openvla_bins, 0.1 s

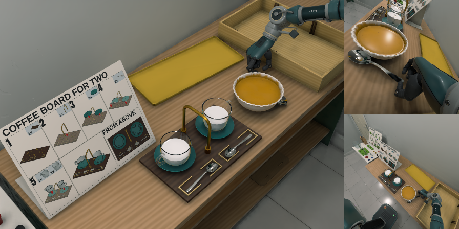R 336 -160 1627, 11 81 57, -90 33 -29, 13, tips 17 26 105, 18 65 107, 6 43 73, -10 40 65, -21 39 59. Base. Camera 1090, -1 -69 -72

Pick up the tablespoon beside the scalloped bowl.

128 128 128 127 129 129 40 128 129 128 128 128 128 128 128 128 128 128 128 128 128 128 128 128 128
